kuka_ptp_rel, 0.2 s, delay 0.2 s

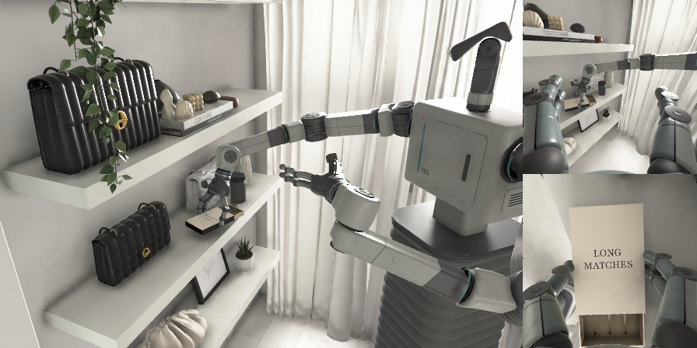R joints 74 50 -83 50 -82 57 -121, 709 -420 1034, 38 19 -91, 44 -90 -1, 94, tips 0 -58 146, 12 53 147, -12 53 147. L joints 51 33 -47 91 -47 53 -159, 520 -29 1346, -4 -100 0, -100 4 0, 126, tips 0 75 145, 12 -74 147, -12 -74 147. Torso joints 402. Camera 970 807 1731, -32 -86 -39, -94 35 -1

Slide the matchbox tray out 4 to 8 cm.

R: PTP_REL {A1 -0.04, A2 -6.13, A3 1.16, A4 -11.71, A5 1.76, A6 0.18, A7 -4.68}
R: GRIP(78.5)
L: PTP_REL {A1 0.00, A2 0.02, A3 -0.02, A4 0.12, A5 -0.05, A6 -0.08, A7 0.07}
